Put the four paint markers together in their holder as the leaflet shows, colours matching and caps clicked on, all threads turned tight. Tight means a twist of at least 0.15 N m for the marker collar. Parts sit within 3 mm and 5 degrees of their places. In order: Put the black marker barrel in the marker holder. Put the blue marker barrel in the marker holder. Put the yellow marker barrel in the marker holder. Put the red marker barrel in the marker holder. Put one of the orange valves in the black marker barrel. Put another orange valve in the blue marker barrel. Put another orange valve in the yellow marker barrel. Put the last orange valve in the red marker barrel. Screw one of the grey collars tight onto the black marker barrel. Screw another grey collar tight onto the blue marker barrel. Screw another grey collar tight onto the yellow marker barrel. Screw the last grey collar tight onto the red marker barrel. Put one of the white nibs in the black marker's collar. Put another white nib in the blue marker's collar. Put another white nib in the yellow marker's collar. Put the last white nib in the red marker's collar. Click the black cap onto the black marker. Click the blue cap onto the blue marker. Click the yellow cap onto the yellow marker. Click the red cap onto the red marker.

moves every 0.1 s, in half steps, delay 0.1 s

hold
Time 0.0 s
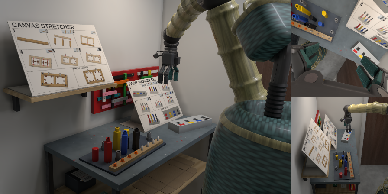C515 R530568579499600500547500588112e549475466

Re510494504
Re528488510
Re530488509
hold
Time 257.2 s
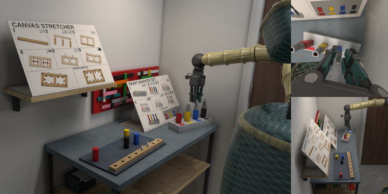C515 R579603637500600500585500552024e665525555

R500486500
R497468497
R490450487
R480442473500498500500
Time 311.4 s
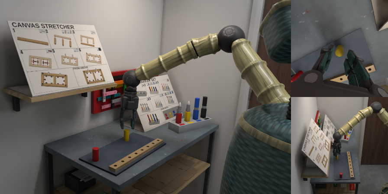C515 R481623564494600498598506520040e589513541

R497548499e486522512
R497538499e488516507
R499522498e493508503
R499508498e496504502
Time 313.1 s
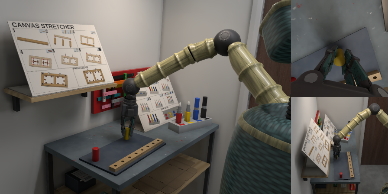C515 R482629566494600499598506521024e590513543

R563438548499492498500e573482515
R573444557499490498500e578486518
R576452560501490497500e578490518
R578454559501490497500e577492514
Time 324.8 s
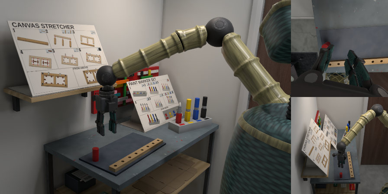C515 R458612514501600500582499557043e567506520

R455536454
R474540474
R491534489
R498524496
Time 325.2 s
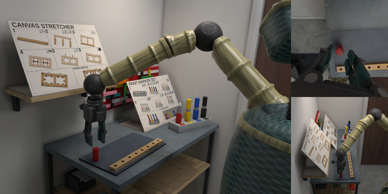C515 R451620507501600500582499557043e558510516

hold
R501502502
hold
hold
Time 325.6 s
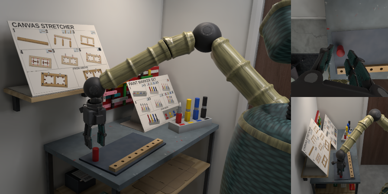C515 R451621507500600500582500557043e558511516

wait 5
R500500500
hold
hold
R503516503
R506532504
R503546503
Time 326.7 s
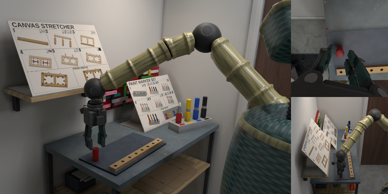C515 R451625508500600500582500557043e557512517

R502548499e487522512
R502538499e489520511
R501524502e493510505
hold
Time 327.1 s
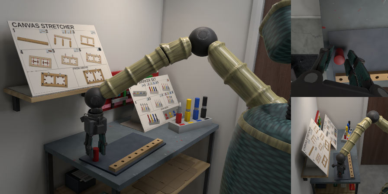C515 R451633508500600500582500557043e555515518

hold
R500500500
R500500500500498500470
hold
hold
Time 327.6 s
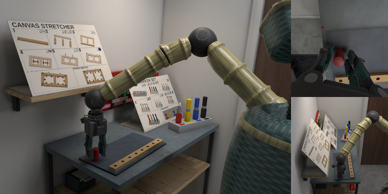C515 R451633508500600500582500557037e555516519

hold
hold
hold
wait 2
R503486501
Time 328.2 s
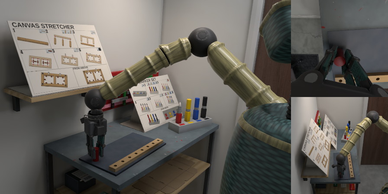C515 R451633508500600500582500558024e555516519

R507470506500502500500
R524452527
R543444547
R559448565e572472540
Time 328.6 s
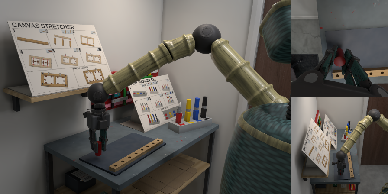C515 R457624514500600501582500557024e562510520

R567458574e576478544
R569464578499502498500e578480542
R570466577e576482538
R570468577e576484534
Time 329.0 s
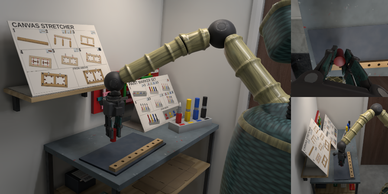C515 R472616530500600500583500556024e580505529

R571470579e576488534
R569468580500502500500e577490531
R569468580e576492527
R569468578e573496526
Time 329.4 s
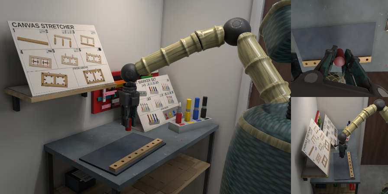C515 R487609547499600500583501555024e597503536

R569468578e573498524
R570470577501502497500e572500523
R570470577e571502521
R569468580e570502517
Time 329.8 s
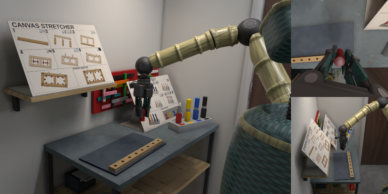C515 R503602564500600500584500555024e614503541

R569468580e567504516
R569468578500502500500e566506514
R569468578e564508513
R570468577e559510513
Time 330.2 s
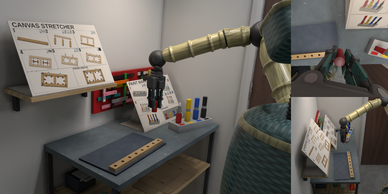C515 R517596579499600499584501554024e625504544

R569468578e557510511
R569468578501502497500e552512511
R569470578e548512511
R569470578e547514509
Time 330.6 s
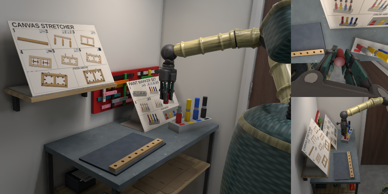C515 R532590596500600500585500553024e638507547

R568470576
R560478568502502499500
R552492559
R536510539e520518511
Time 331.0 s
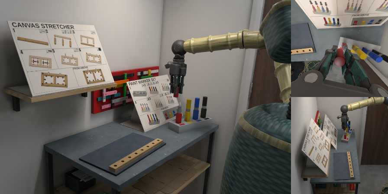C515 R548585613500600500585500553024e648511549

R521524524
R509528511
R501520502500500500500
R498508496
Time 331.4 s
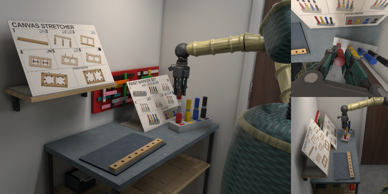C515 R551590617500600500585500553024e650514551

hold
R499500498
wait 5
R499498498
hold
hold
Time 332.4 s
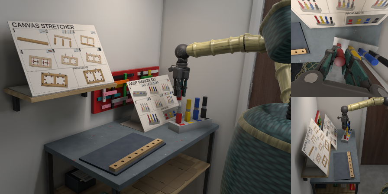C515 R551590616500600500585500553024e650514551

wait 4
R501504493
R505512487
R507520486
R506528489
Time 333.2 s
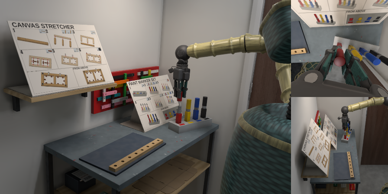C515 R552592615500600500585500553024e651514550

R504532494
R501532497
R499524498
R499516498e503510507
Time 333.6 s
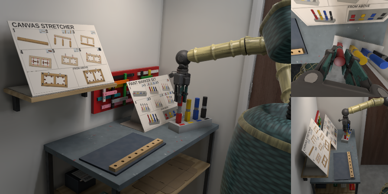C515 R553599614500600500585500553024e652515551

hold
hold
hold
hold
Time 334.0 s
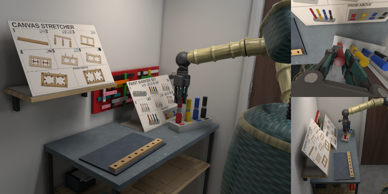C515 R553600614500600500585500553024e652516552

R499512498
R500524500
R500532500
R501530497
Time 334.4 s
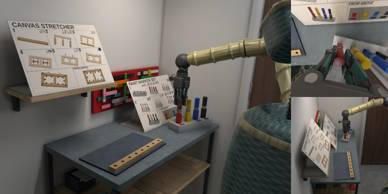C515 R553604614500600500585500553024e652517553

R501524497
R500524500
R499518503
R501510502
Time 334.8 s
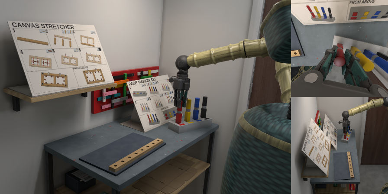C515 R553605614500600501585500553024e651517553

R500498500
R500486500e504500500
R500480500
R499482498
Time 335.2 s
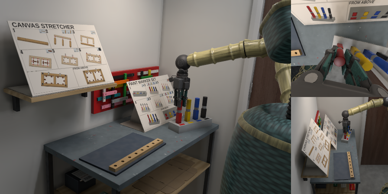C515 R553603614500600500585500553024e652517553

hold
hold
R500498500
hold
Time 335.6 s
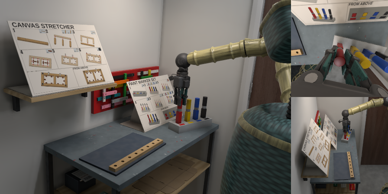C515 R553602614500600500585500553024e652516553

hold
hold
R499506498
R499512498
R499514498
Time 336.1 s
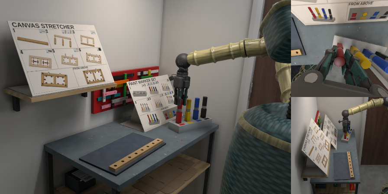C515 R553603614500600500585500553024e652517553

R499510498
hold
R500500500500500500516
R500500500
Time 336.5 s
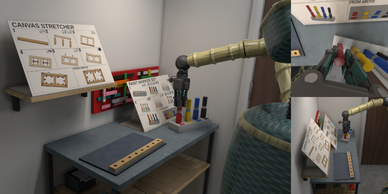C515 R553605614500600500585500553024e652517553

hold
hold
R499498498
R499488498
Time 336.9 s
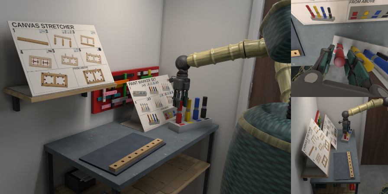C515 R553605614500600500585500553040e652517553

R499472498
R499448498e504488490
R500428496500500500508e508484484
R510422483e519476477
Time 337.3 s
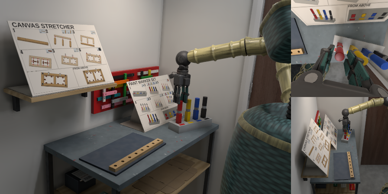C515 R553597614500600500585500553041e652515552

R519426466500500500515e532472472
R530442451e544476471
R534460445500500500509e551482473
R532472450e547488477
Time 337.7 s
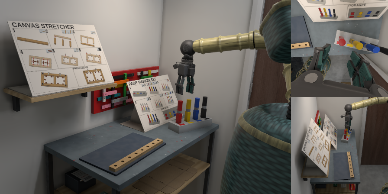C515 R558582604500600501585500553067e662509544

R525480462499500498503e536492481
R515486474
R508492484
R505496491
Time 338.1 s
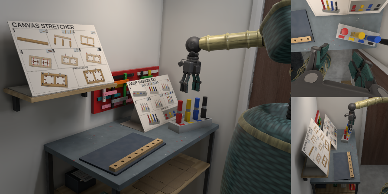C515 R562579598500600500585500553070e667508541

hold
hold
R497500499
hold
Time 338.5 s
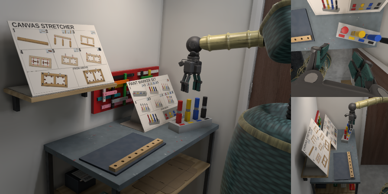C515 R563579598500600500585500553070e668508541

hold
hold
hold
hold
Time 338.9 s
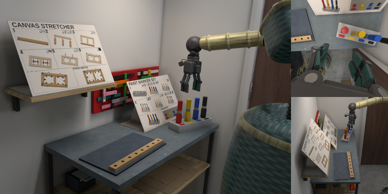C515 R563579597500600500585500553070e668508541

hold
hold
hold
hold
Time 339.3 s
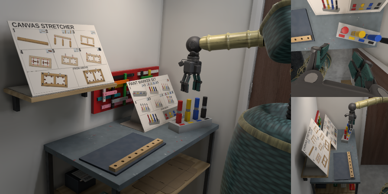C515 R563579597500600500585500553070e668508541

done
